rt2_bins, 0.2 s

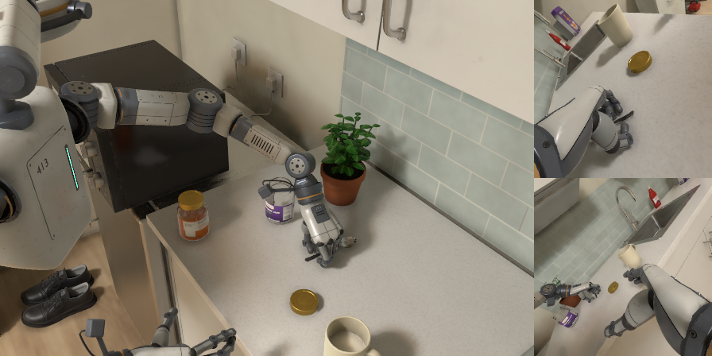R 399 -131 96, 24 95 -21, 97 -25 -1, 96, tips 15 -12 123, 21 106 124, 4 107 125, -12 107 122, -28 105 102. L 577 169 -4, 1 -1 -100, -62 78 -1, 11, tips 17 -28 106, 17 -66 108, 6 -43 74, -10 -40 66, -21 -39 60. Camera 622 -682 857, -15 79 -60, 98 19 0

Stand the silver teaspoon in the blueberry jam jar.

0 128 128 128 128 128 128 0 128 128 128 128 128 128 128 128 128 128 128 128 128 128 128 128 128 128 128 128 128 233 128 125 128 129 132 127 128 128 128 128 128 128 128 128 128
